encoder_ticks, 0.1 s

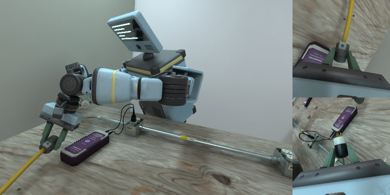R joints 98 27 -59 99 -82 71 -8, 502 17 126, -4 74 -67, 95 -17 -25, 37. L joints 126 39 -99 81 -97 68 96, 672 247 75, 40 -6 -91, 71 -61 35, 37. Torso joints 402. Base. Camera 699 784 379, -58 -77 -27, -81 58 7
3162,2358,1379,3178,1111,2855,1955,37,3480,2494,926,2973,948,2827,3142,37,402,0,0,2048

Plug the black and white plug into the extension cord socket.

3149,2310,1370,3128,1102,2802,2146,27,3478,2543,925,3051,934,2740,3160,0,402,0,0,2048
